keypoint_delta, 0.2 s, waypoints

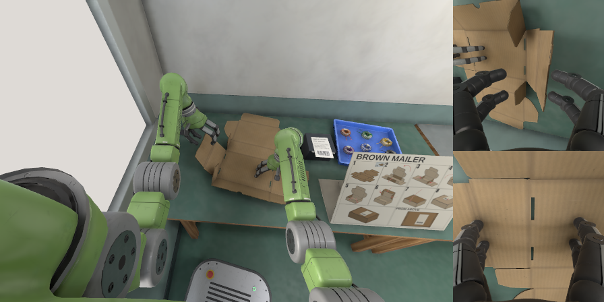R 210 736 405, 0 100 1, -96 0 27, 126, tips 18 -74 146, 18 74 146, -18 74 147, -18 -74 146. L -84 599 498, 33 94 -10, -89 35 28, 61, tips 19 39 139, 18 -39 139, -18 -39 139, -18 39 139. Base. Camera 1530, 0 80 59, 100 0 0

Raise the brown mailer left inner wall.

R499514497492499502508499494t500506502i500493503m500497501r500504502 L483494507504499498496503501t500499499i500500500m500500500r500500500 B500500500
